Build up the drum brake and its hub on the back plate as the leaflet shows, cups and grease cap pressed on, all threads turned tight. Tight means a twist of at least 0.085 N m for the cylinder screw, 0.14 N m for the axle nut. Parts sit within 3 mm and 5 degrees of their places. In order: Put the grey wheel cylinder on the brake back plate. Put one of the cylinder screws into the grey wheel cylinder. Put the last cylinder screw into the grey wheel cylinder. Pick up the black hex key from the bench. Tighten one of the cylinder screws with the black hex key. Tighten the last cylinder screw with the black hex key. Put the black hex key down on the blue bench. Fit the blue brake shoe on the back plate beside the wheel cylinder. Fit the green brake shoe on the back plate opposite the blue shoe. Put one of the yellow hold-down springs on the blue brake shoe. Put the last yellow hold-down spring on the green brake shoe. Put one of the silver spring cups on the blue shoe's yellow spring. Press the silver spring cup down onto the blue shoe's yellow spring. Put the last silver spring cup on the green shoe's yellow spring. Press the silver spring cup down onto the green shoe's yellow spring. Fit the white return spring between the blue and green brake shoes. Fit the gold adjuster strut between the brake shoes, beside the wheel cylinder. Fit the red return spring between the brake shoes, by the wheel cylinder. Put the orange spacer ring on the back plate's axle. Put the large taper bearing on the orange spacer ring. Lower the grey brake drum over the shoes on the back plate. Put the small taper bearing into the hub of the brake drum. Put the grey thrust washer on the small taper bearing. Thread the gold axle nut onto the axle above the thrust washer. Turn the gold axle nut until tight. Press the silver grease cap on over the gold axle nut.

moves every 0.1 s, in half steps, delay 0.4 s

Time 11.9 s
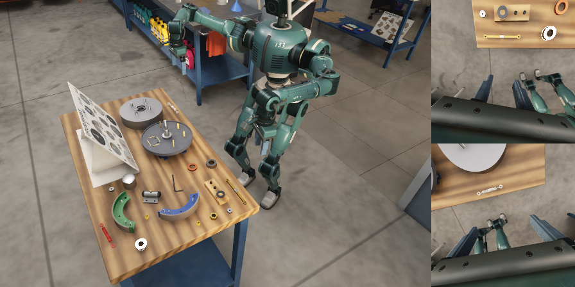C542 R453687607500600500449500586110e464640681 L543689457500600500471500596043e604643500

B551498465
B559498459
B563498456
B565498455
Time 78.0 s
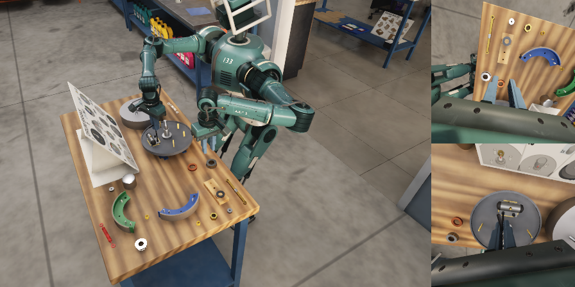C542 R436703505500600500421500562005e429645579 L495687452500600501414500449023e568645448

hold
R500500500
hold
hold
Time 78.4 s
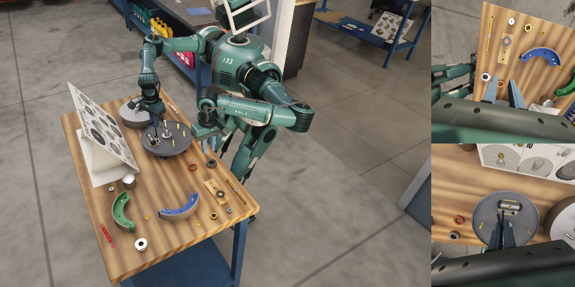C542 R436699505500600500421500562005e429644579 L495687452500600501414500449023e568645448

hold
R500506500500502500500
R500514500500504500500
R500516500500506500500
R500514500500506500500
R500508500500504500500
hold
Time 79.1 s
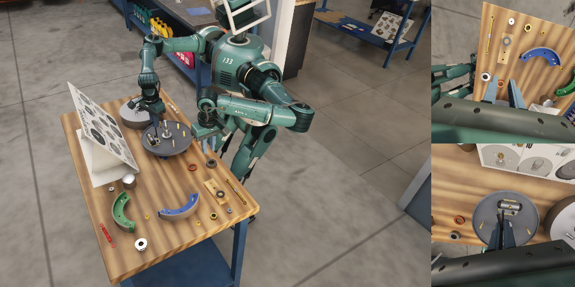C542 R436700505500600500422500562005e429643579 L494687452500600501414500449023e568645448

hold
R500502500
R500504500
R500506500
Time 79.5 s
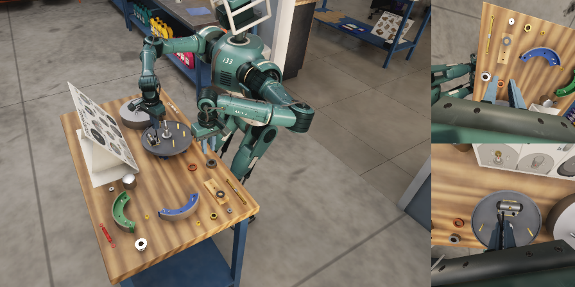C542 R436702505500600500424500565005e429645579 L494687452500600501414500449023e568645448

R500506500
R500506500
R500508500
hold
hold
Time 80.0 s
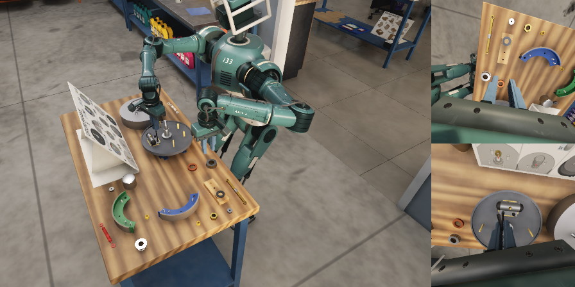C542 R436703505500600500424500565005e429645579 L494687452500600501414500449023e568645448

R500504500
hold
R500504500500508500500
R500504500500548500500
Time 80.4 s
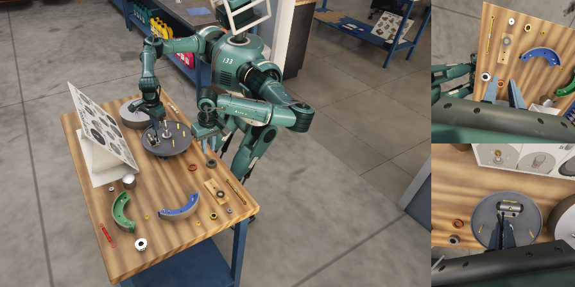C542 R436704505500600500424500565005e429646579 L494687452500600501414500449023e568645448

R500504498500592500500e504488497
R500504498500614500500
R500504498500618500500
R500504498500620500500
R500504498502618500500
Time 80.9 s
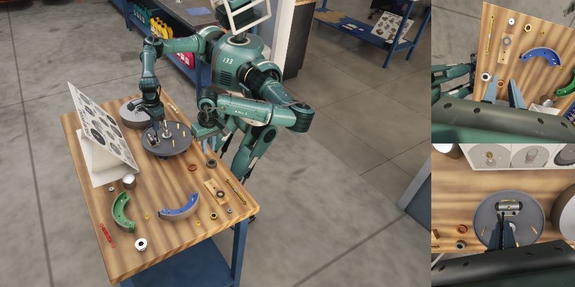C542 R436704505500600500442500581005e429645579 L494687452500600501414500449023e568645448

R500504498502622500500
R498504498502622500500e508484497
R498504500500620500500
R498504500500618502500
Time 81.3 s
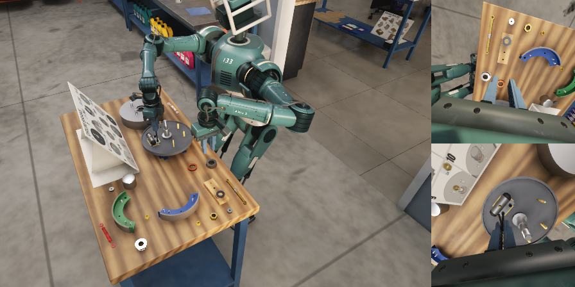C542 R436704504500600499524500597005e430643579 L494687452500600501414500449023e568645448

R498504500502618500500
R498504500502618500500
R498504500502622500500
R498504500502620500500e509482496
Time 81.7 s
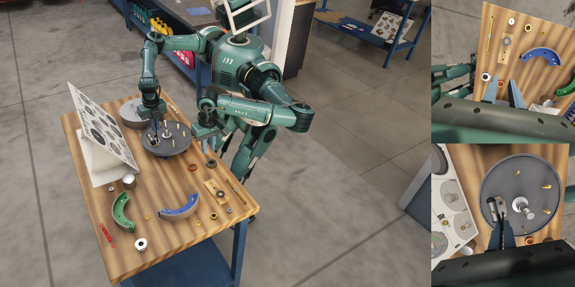C542 R436704504500600499591500543005e431640578 L495687452500600501414500449023e568646448

R498504502502620500500
R500504502502620502500
R500504502502620502500
R500504502500620500500
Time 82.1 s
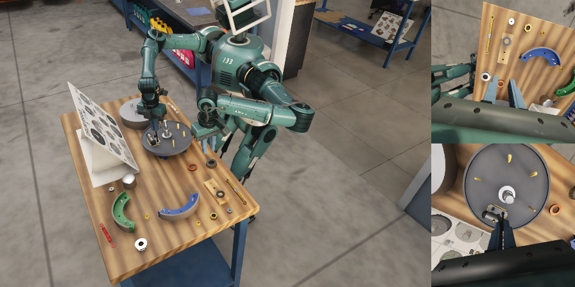C542 R436704504500600500590500457005e432637578 L494687452500600501414500449023e568645448

R500504502500618500500
R500504502502620500500e517476493
R500502502502618500500
R500502502502620500500
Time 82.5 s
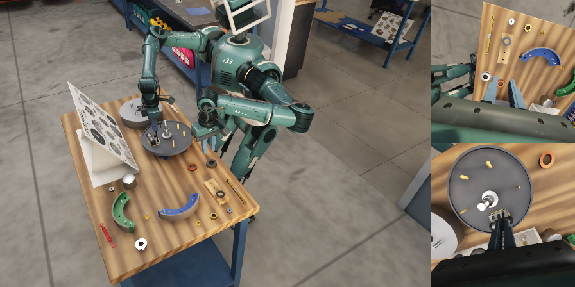C542 R436704504500600500525500403005e434633577 L495687452500600501414500449023e568645448

R500502500500620500500
R500502500500610500500
R500502500500570500500
R500502500500526500500
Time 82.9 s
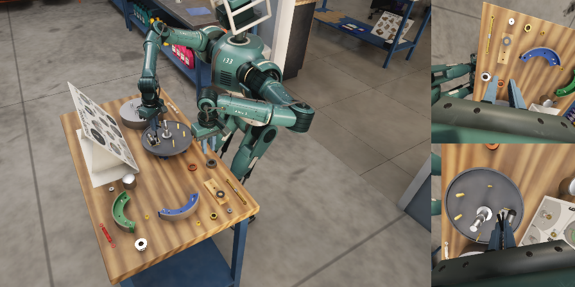C542 R436704505500600500441500419005e437628577 L495687452500600501414500449023e568645448

hold
hold
R500496500500494502500
R500490500500484502500
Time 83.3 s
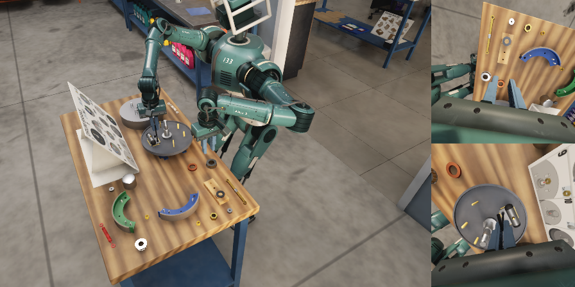C542 R436704505501600500404500471005e440624575 L495687452500600501414500449023e568645448

R498490498500446500500
R498494498500404500500
R498500498500386500500
R500500498500380500500
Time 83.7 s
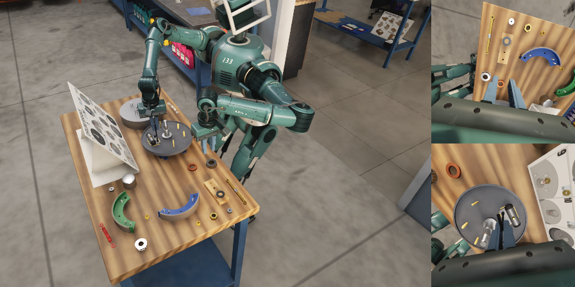C542 R436703505500600500405500468005e440624576 L494687452500600501414500449023e568645448

R500500498500380500500
R500500498500382500500
R500500500500382500500
R500500498498382500500e492512503
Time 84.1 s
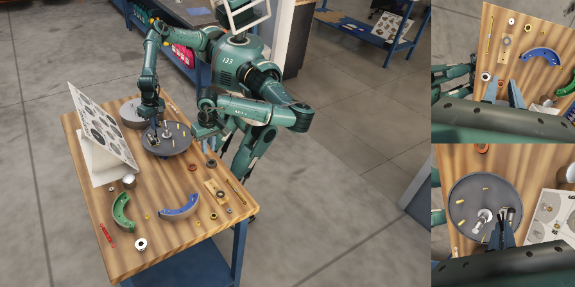C542 R436702504500600500447500415005e438627577 L494687452500600501414500449023e568645448

R502500498498380500500
R502500498500382500500
R502500500500382500500
R502500500500384500500
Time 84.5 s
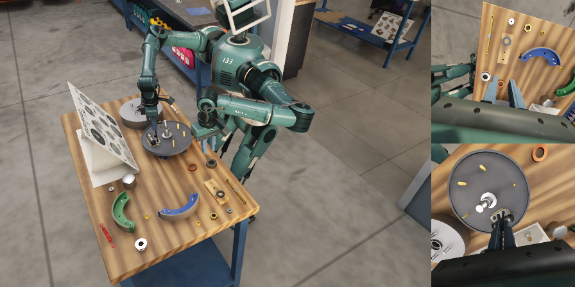C542 R435702504500600501532501405005e434632577 L494687452500600501414500449023e568645448

R502500500500380500500
R502502500500382500500
R502500500500382498500
R502500502500382498500
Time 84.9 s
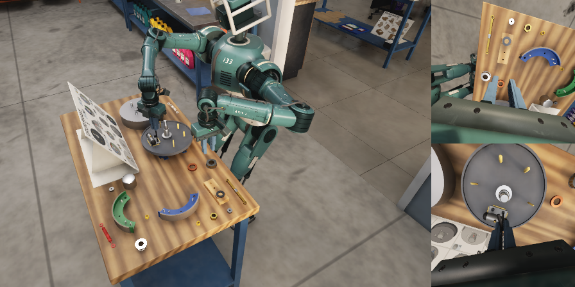C542 R436702504500600500593500464005e433635578 L494687452500600501414500449023e568645448

R500500502500382500500e496508503
R500500502498382500500
R500500500498382500500
R500500502500382500500
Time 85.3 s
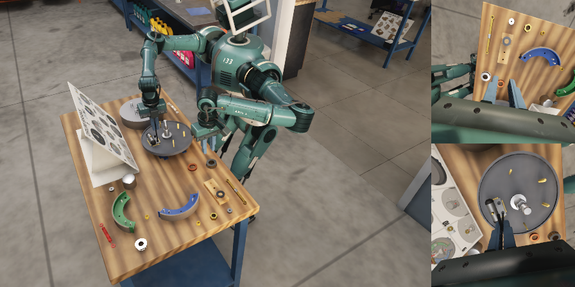C542 R436702504500600500587500550005e431639578 L494687452500600501414500449023e568645448

R502500502500380500500
R500500502500380500500
R500500500500382500500
R500500500500390500500
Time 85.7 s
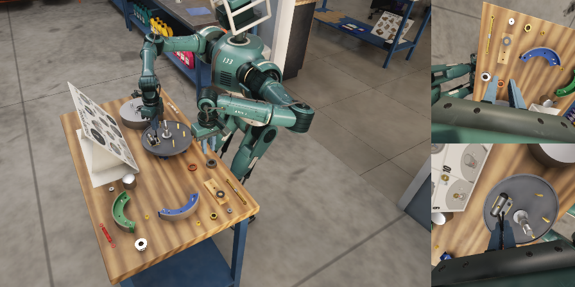C542 R436702504500600499517501598005e430642579 L494687452500600501414500449023e568646448

R500502500500430500500
R500500500500476500500
hold
R500500500
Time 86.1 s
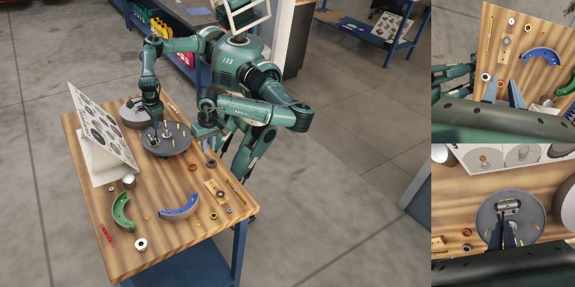C542 R436702504500600500435500576005e429645579 L494687452500600501414500449023e568646448

hold
R500502500
R500504502
R500506502e500492502
R498506500e500496502
R500506500
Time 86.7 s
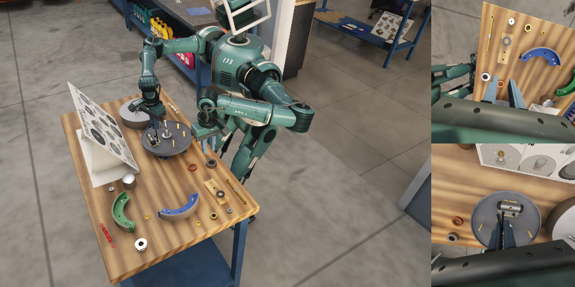C542 R436702504500600500421500562005e429646579 L494687452500600501414500449023e568646448

R500508500
hold
hold
R500510500500488500500
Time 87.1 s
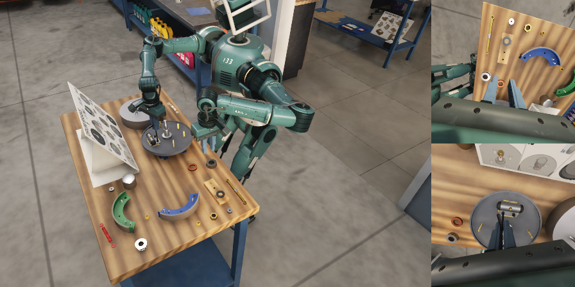C542 R436703505500600500421500562005e429645579 L494687452500600501414500449023e568645448

R500510500500482500500
R500506500500508500500
R500506500500536500500
R500506500500520500500
R500506500500490500500
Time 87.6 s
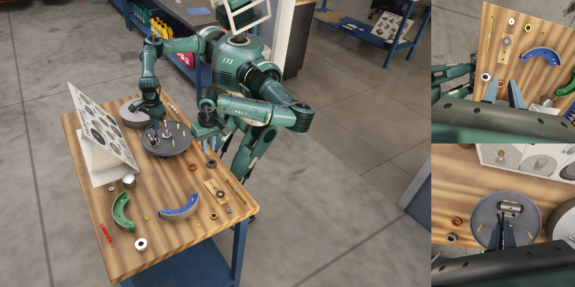C542 R436704505500600500419500559005e429646579 L495687452500600501414500449023e568646448

R500506500500484500500
hold
hold
R500504500500548500500
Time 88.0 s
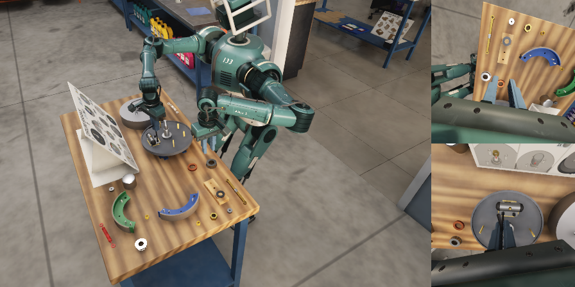C542 R436704505500600500426500567005e429646579 L495687452500600501414500449023e568646448

R500504498500594500500
R500504498502614500500
R500504498500616500500
R500504498500616500500e504486499
